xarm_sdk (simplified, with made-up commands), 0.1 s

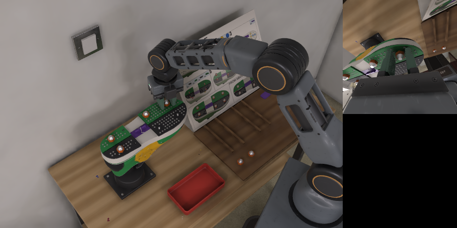R 577 -34 229, 0 0 -100, -58 -81 0, 27. Camera 141 633 1118, 34 -54 -77, -85 -52 -1
arm.set_servo_cartesian([577.3, -34.1, 228.5, 179.9, 0.0, -35.8])
arm.set_gripper_position(242)

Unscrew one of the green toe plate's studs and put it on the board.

arm.set_servo_cartesian([577.4, -34.0, 227.4, 179.9, 0.0, -58.8])
arm.set_gripper_position(296)
